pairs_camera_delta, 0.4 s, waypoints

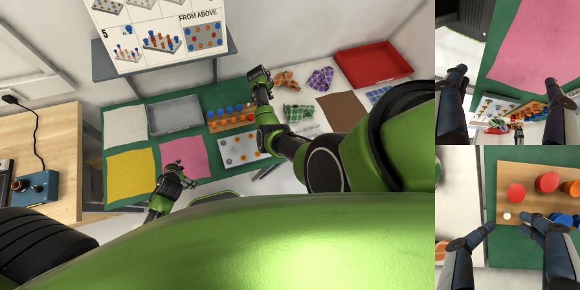R 243 -260 1013, 0 37 93, -90 40 -16, 39, tips 0 -29 145, 12 28 147, -12 28 147. L -149 137 856, 28 15 95, -58 -76 29, 126, tips 0 75 145, 12 -74 147, -12 -74 147. Base. Head -15 69. Camera 1730, 0 -36 -93

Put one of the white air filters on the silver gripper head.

R: position x=+1 y=-2 z=+3 rotation rx=+0.1 ry=+0.0 rz=+0.0 grip=+1 thumb thumb_x=+0 thumb_y=-1 thumb_z=+0 index index_x=+0 index_y=+0 index_z=+0 middle middle_x=+0 middle_y=+0 middle_z=+0 | L: position x=+0 y=+0 z=+0 | base forward=+0 left=+0 turn_left=+0.0
